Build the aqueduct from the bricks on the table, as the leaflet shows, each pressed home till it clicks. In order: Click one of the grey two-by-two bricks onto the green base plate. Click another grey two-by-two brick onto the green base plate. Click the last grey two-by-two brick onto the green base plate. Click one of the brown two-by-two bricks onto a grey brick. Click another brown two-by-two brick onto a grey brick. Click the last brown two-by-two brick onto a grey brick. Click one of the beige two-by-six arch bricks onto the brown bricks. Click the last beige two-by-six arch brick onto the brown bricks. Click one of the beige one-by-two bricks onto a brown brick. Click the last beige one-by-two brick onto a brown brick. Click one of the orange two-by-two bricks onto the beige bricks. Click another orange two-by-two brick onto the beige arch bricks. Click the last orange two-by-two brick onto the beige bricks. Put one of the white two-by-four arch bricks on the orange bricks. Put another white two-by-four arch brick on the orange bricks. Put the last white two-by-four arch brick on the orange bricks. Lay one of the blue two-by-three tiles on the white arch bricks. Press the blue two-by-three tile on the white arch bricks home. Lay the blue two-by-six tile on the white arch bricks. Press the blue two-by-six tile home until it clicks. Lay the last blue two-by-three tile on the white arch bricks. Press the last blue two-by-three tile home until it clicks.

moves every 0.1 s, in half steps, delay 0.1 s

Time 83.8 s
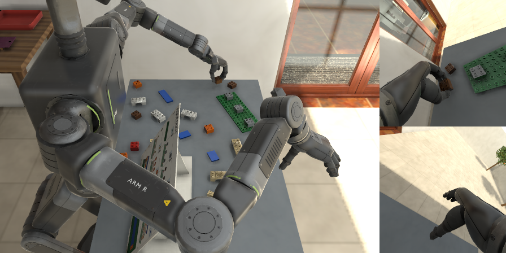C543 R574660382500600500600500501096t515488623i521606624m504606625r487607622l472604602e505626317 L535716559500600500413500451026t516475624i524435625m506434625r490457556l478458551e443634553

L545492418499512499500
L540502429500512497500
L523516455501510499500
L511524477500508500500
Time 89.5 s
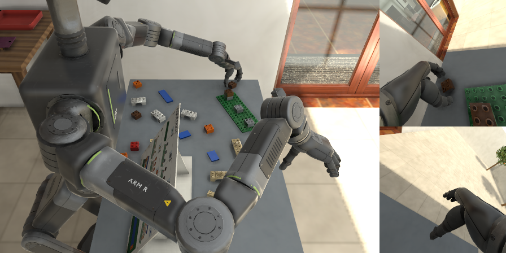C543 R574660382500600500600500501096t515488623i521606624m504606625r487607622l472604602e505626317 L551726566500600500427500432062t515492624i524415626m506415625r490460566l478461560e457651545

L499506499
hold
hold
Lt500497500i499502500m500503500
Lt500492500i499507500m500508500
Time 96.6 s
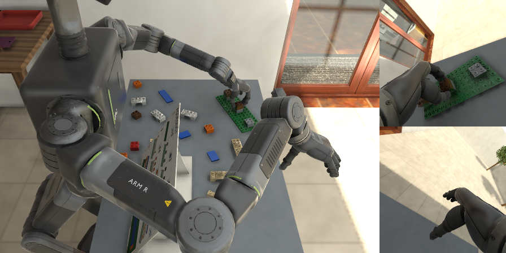C543 R574660382500600500600500501096t515488623i521606624m504606625r487607622l472604602e505626317 L553721520499600500408499462030t515478625i523433626m506433625r490457556l478458551e460655542

Lt500504500i500494500m500495500r500501501l500501501
Lt500509500i500489500m500489500r500500503
Lt500512499i500485499m500485500r500502506l501502505
L499492499t500510500i500488500m500487500r500501503l501501504
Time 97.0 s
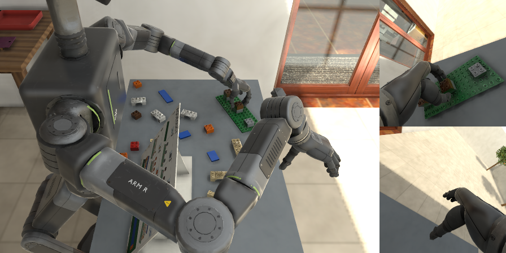C543 R574660382500600500600500501096t515488623i521606624m504606625r487607622l472604602e505626317 L553721520499600500408499462045t515484625i523424626m506425625r490458558l478459552e460655542

L499468499500502500500i500493500r500503504l501502504
L497438497500510500500t500502500m501497500r500502504l501501503
L489412497500528500500
L475400497500548500500l500500502
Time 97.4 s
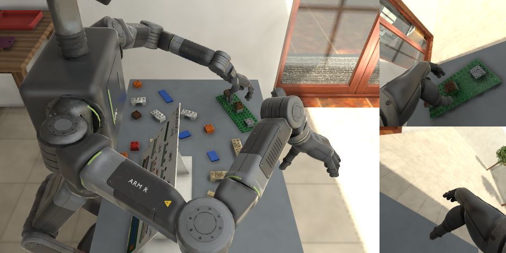C543 R574660382500600500600500501096t515488623i521606624m504606625r487607622l472604602e505626317 L553713519499600500406499467062t515492624i523415626m506415625r490461564l479462557e459652544

L452404497500558500500r500499501
L431416493500560500500r500499501l500500501
L411434493500560500500l500499501
L398450491500560500500
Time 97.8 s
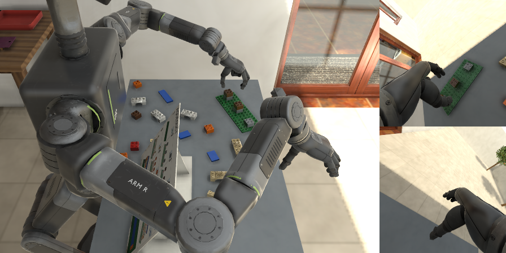C543 R574660382500600500600500501096t515488623i521606624m504606625r487607622l472604602e505626317 L542694519499600501400499507062t515492624i523415626m507415625r490460566l479461559e449635552

L391468490499560501500
L388478490499560501500
L393486491499558501500e442410493
L393490491499556501500e443434489
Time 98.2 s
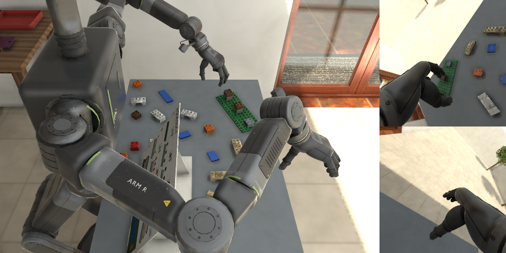C543 R574660382500600500600500501096t515488623i521606624m504606625r487607622l472604602e505626317 L519688517500600502413499549062t515492624i523415626m507415625r490460566l478461559e434611555

L391494493499558501500e442454487
L388500493499558501500
L388504490499560501500
L387506488499560501500
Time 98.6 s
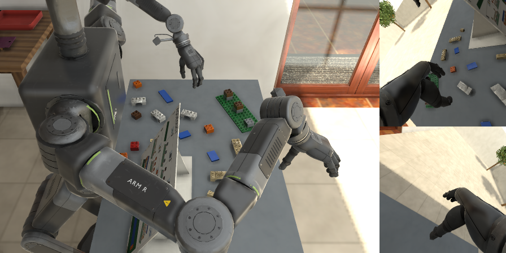C543 R574660382500600500600500501096t515488623i521606624m504606625r487607622l472604602e505626317 L497687515500600501440499580062t515492624i523415626m507415625r490460566l478461559e422600552

L388510490499560501500
L388514490499560501500
L388520490500560503500
L391526493500560503500
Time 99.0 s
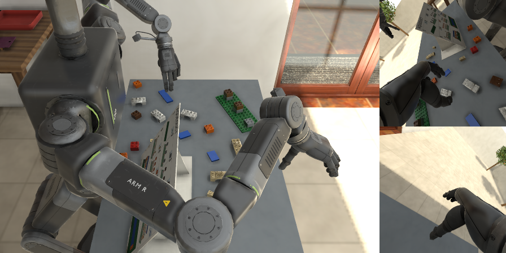C543 R574660382500600500600500501096t515488623i521606624m504606625r487607622l472604602e505626317 L473690513501600501479500598062t515492624i523415626m507415625r490460566l478461559e412596549

L393536491500562503500
L398546491500560503500
L410560491500560503500
L424574494500560503500
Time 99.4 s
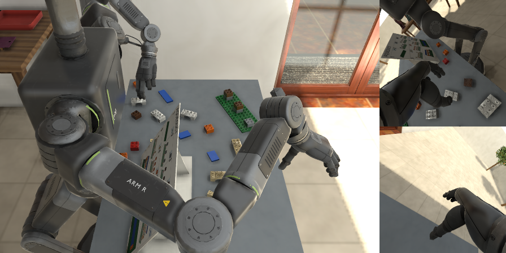C543 R574660382500600500600500501096t515488623i521606624m504606625r487607622l472604602e505626317 L452699511501600500522500597062t515492624i523415626m507415625r490460566l478461559e410594547

L448582496500560503500
L469584497501558501500
L486570497501548501500
L494550497501534501500
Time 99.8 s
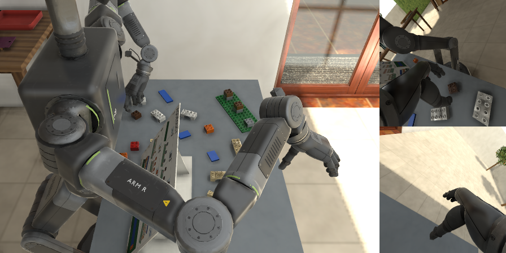C543 R574660382500600500600500501096t515488623i521606624m504606625r487607622l472604602e505626317 L442716510501600500561500579062t515492624i523415626m507415625r490460566l478461559e422604553

L499526499500518500500
hold
hold
hold
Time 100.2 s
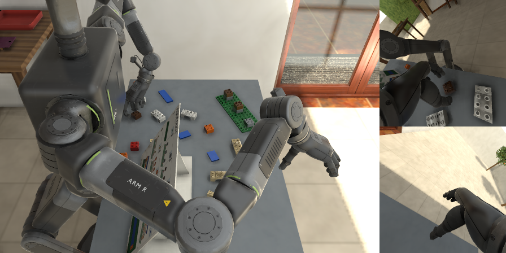C543 R574660382500600500600500501096t515488623i521606624m504606625r487607622l472604602e505626317 L441721510500600500570500572062t515492624i523415626m507415625r490460566l478461559e428611554

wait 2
L501500499
hold
L501498499
hold
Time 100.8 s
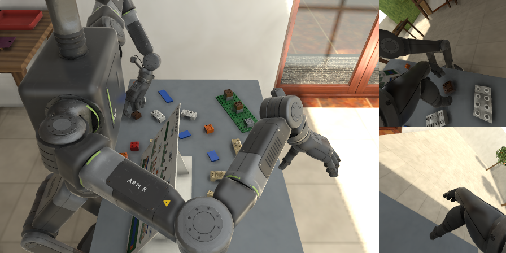C543 R574660382500600500600500501096t515488623i521606624m504606625r487607622l472604602e505626317 L442721510500600500569500572062t515492624i523415626m507415625r490460566l478461559e428611554

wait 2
L501512496t500494500i500504499m500505500
L504524496t500488500i500509499m500511500
L503528497t500496500i500501500m500501500
L500522497t501487499i500505500m499505499r500500499l501500499
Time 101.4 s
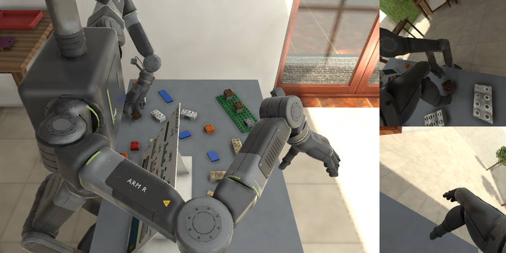C543 R574660382500600500600500501096t515488623i521606624m504606625r487607622l472604602e505626317 L442724510500600500569500572052t515486624i523419625m507420625r490460566l478461559e429613555

L500512497t500498500m500504500r500500501l501500500
L500504497t500498500m500505500
Lt500499500m500501500r500500501
L499498499t501486497i500507499m500505498r500500497l500500498
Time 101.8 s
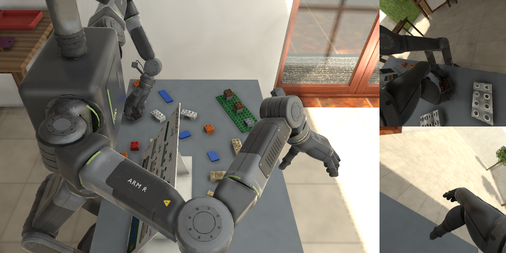C543 R574660382500600500600500501096t515488623i521606624m504606625r487607622l472604602e505626317 L442728510500600500569500572041t515480624i523424625m506425625r490460566l479461559e431616555

Lt500498500i500504500m500504500r500500499l500501500
L500498500501500501500t500496501i500508501m500509501l500500501
Lt500501501i500500501m500500501l500500501
Lt501486497i500506499m500505498r500500499l500499499
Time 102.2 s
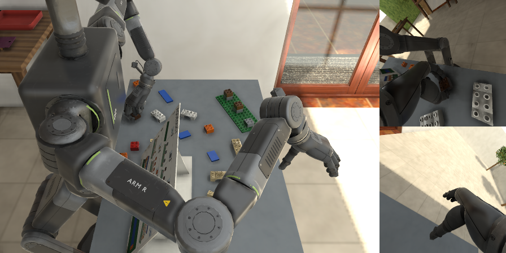C543 R574660382500600500600500501096t515488623i521606624m504606625r487607622l472604602e505626317 L442727510500600500569500572030t515475624i523430626m506431626r490460565l479461559e431616555

Lt502474491i499510496m499509495r500500497l500500497
L500498497t502473490i499513496m499512495
Lt503472490i498516496m499515495r500500497l501500497
Lt503473490r500500497
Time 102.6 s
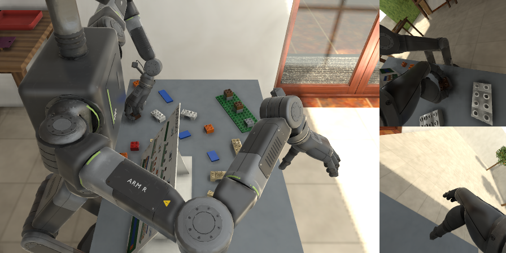C543 R574660382500600500600500501096t515488623i521606624m504606625r487607622l472604602e505626317 L442727510500600500569500572026t515471623i524430625m506430624r490460563l479461557e431616555

Ll501499498
Lr500500497l500499498
L499500499
Lm500513495r500499497l500500498
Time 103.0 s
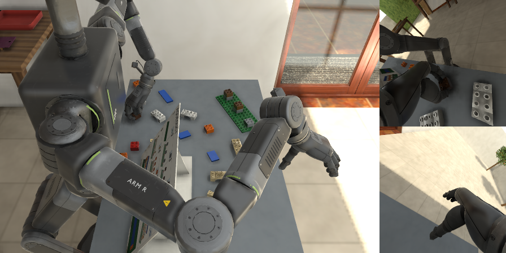C543 R574660382500600500600500501096t515488623i521606624m504606625r487607622l472604602e505626317 L442728510500600500569500572026t515472624i523431625m506431625r490460559l479460554e431616555

hold
Ll500499498
hold
L501494499r500499499
L501470499
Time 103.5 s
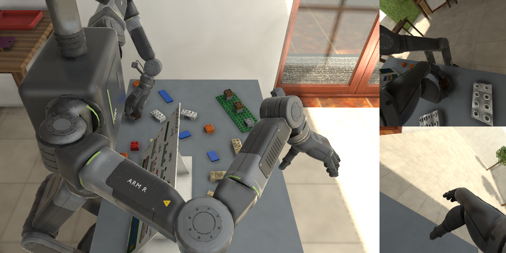C543 R574660382500600500600500501096t515488623i521606624m504606625r487607622l472604602e505626317 L442728510500600500569500572026t515472624i523431625m506431625r490459557l478459551e431616555

L506444497500498500500
L531432494500488500500r499498499
L564438490500478500500
L589456488500474500500
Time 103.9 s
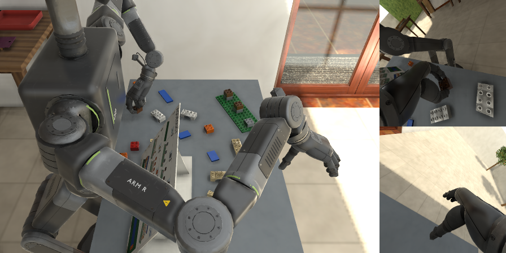C543 R574660382500600500600500501096t515488623i521606624m504606625r487607622l472604602e505626317 L446717510500600500565500576026t515472624i523431625m506431625r490457556l478459551e427610554

L605474486500472500500
L610486486500470500500
L610488486500470500500
L609490485501472499500
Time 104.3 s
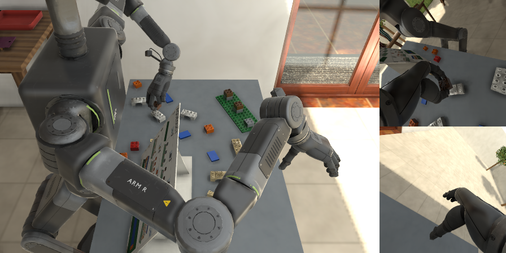C543 R574660382500600500600500501096t515488623i521606624m504606625r487607622l472604602e505626317 L468712508499600500548500588026t515472624i523431625m506431625r490457556l478459551e431614555

L608494486501472499500
L608494486501470499500
L608494486500470497500
L608496486500472497500
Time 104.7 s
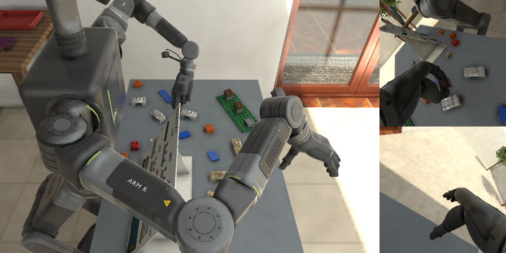C543 R574660382500600500600500501096t515488623i521606624m504606625r487607622l472604602e505626317 L491710505499600501529500596026t515472624i523431625m506431625r490457556l478459551e440623555

L608498486500472500500e559536486
L608498486500472500500e562530483
L608496486501472499500
L608498486501472499500
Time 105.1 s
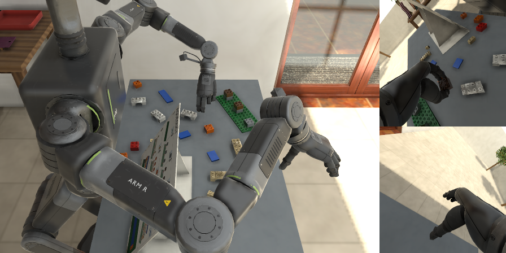C543 R574660382500600500600500501096t515488623i521606624m504606625r487607622l472604602e505626317 L517710503499600500506500600026t515472624i523431625m506431625r490457556l478459551e456633551

L608498486501472499500
L606500488501472499500
L605500486501472499500
L605502486501472496500
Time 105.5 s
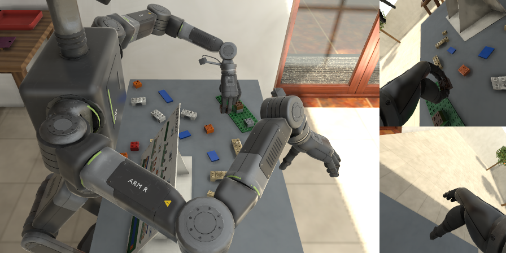C543 R574660382500600500600500501096t515488623i521606624m504606625r487607622l472604602e505626317 L538711501498600500488500599026t515472624i523431625m506431625r490457556l478459551e467638546

L603506488501472496500e565516455
L589516490501472499500e560514455
L571524492501476499500
L540532494501486499500
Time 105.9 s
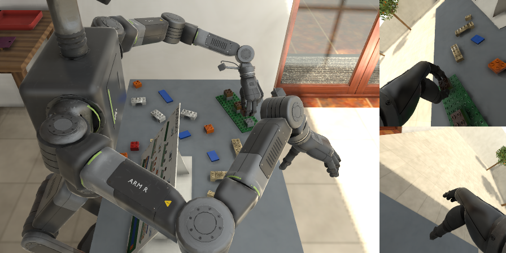C543 R574661382500600500600500501096t515488623i521606624m504606625r487607622l472604602e505626317 L560714499498600500466499594026t515472624i523431625m506431625r490457556l478459551e483643534

L513532499
L497522500t502472490m500513496
hold
hold
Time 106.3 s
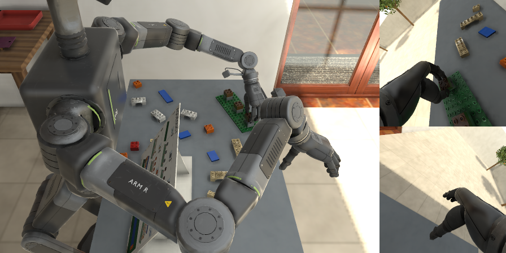C543 R574660382500600500600500501096t515488623i521606624m504606625r487607622l472604602e505626317 L562719498499600500464499593026t515472624i523431625m506431625r490457556l478459551e485646532

hold
hold
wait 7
L496496496500498500500
L497498494499496499500
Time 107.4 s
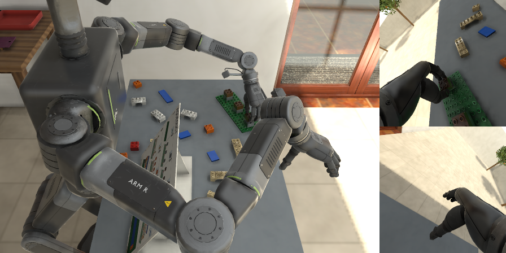C543 R574660382500600500600500501096t515488623i521606624m504606625r487607622l472604602e505626317 L562719498499600500464499593026t515472624i523431625m507431625r490457556l478459551e484646532

L499498493
L499498493499498499500
L499498493500498500500
hold
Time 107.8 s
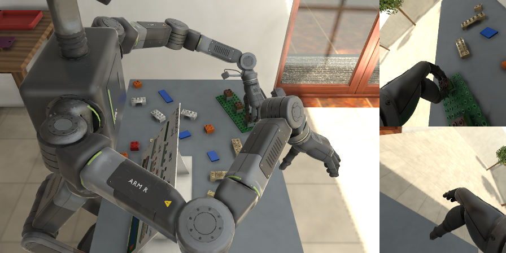C543 R574660382500600500600500501096t515488623i521606624m504606625r487607622l472604602e505626317 L562719497500600499462500592026t515472624i523431625m507431625r490457556l478459551e484646533

L499500499
L497502500
L497506500
L499508499t504472489
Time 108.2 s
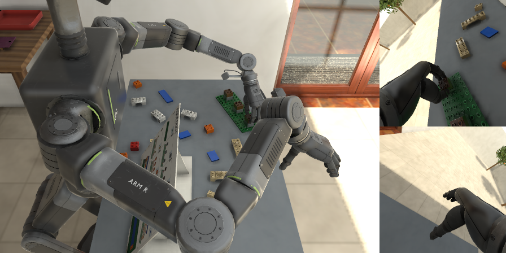C543 R574660382500600500600500501096t515488623i521606624m504606625r487607622l472604602e505626317 L562720497499600500462500592026t515472624i523431625m507431625r490457556l478459551e484646532

L497512497
L497516497
hold
hold
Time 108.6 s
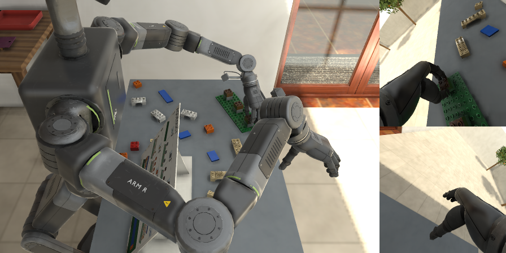C543 R574660382500600500600500501096t515488623i521606624m504606625r487607622l472604602e505626317 L562721497500600500461500592026t515472624i523431625m507431625r490457556l478459551e484647532

L496510499
hold
L496508499t503478493i499511497m499510497
L496502499t501492498i500504499m500503499
L496496499t500501500i500499500m500499500
L497496500t500501500i500499500
Lt500501500i500498500m500498500
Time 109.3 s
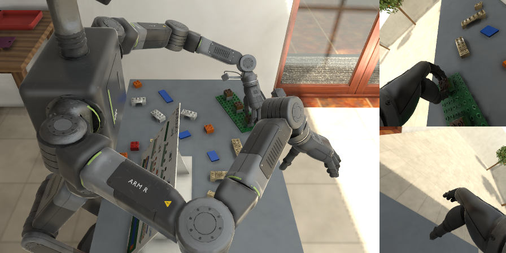C543 R574661382500600500600500501096t515488623i521606624m504606625r487607622l472604602e505626317 L562721497500600500462500592029t515474624i524430625m507430625r490457556l478459551e484647532

Lt500502500i500498500m500498500
Lt500507500i500495500m500495500r500501501l500501501
Lt500512500i500490500m500490500r500501502l501502503
Lt500515500i500486500m500486500r500502506l501502505
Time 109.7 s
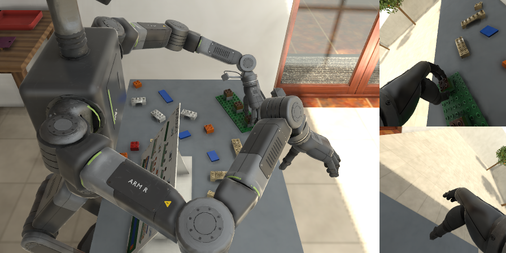C543 R574660382500600500600500501096t515488623i521606624m504606625r487607622l472604602e505626317 L562721497500600500462500592038t515478624i524426625m507426625r490458556l478459552e484647532

Li500491500m500491500r500501504l500500504
Lr500501507l500500503
L497496497
Lr500501503l500500502
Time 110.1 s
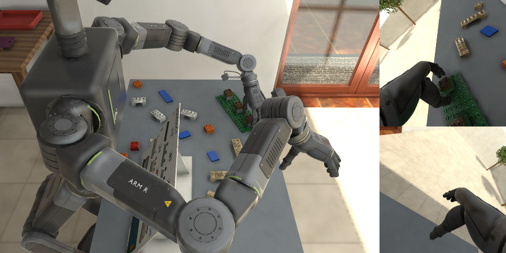C543 R574660382500600500600500501096t515488623i521606624m504606625r487607622l472604602e505626317 L562721497499600500462500592061t515491624i524415625m507415625r490460565l478460557e484647532

L499476499500498500500r500500501
L499446499500496500500r500500501l501500502
L503416494500482500500l501500501e487452530
L506400489501466499500
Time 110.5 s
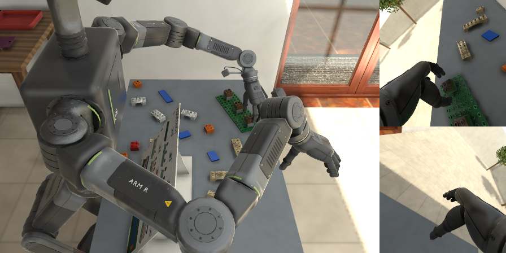C543 R574660382500600500600500501096t515488623i521606624m504606625r487607622l472604602e505626317 L562711497499600500457500590062t515492624i524415625m507415625r490460566l479460559e482642536

L510394473501456499500l500501501
L514398455499452499500
L513416431497452500500
L506438412499452501500
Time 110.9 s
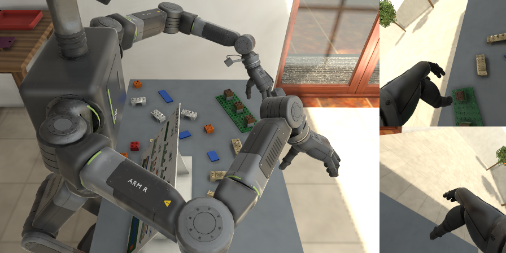C543 R574660382500600500600500501096t515488623i521606624m504606625r487607622l472604602e505626317 L565693491500600500433500574062t515492624i524415625m507415625r490460566l478461560e480633540

L489468401500452500500
L468494402500454500500
L446522415500454500500
L434544431500452500500
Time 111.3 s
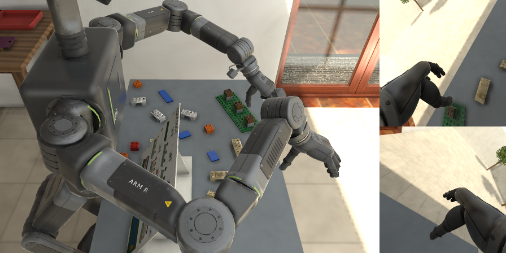C543 R574661382500600500600500501096t515488623i521606624m504606625r487607622l472604602e505626317 L561688471500600500412500548062t515492624i524415625m507415625r490460566l478461560e484630538

L435566452499450499500
L445582470499452499500e507552479
L459592484500452500500
L473592493500452500500
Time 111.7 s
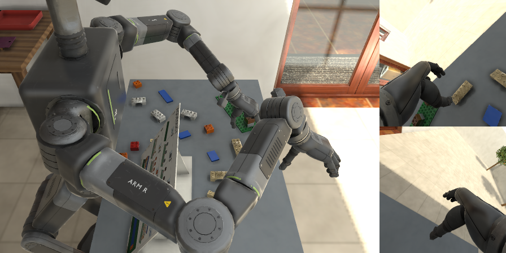C543 R574660382500600500600500501096t515488623i521606624m504606625r487607622l472604602e505626317 L548706461500600500401500510062t515492624i524415625m507415625r490460566l478461560e486642532

L484580496500458500500
L493558499500468500500
L497534500501480499500
hold
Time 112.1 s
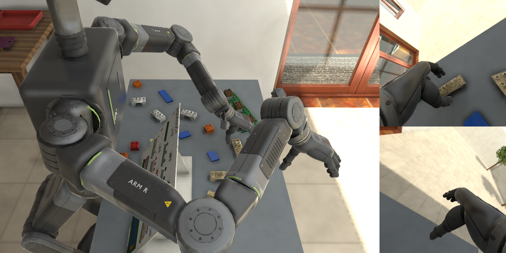C543 R574660382500600500600500501096t515488623i521606624m504606625r487607622l472604602e505626317 L546719461500600500401500487062t515492624i524415625m507415625r490460566l478461560e487651528

hold
L499498499
Lt500498500m500501500
L499508499500502500500t500493500i500506500m500506500
L499520499t500489500i500511500m500511500
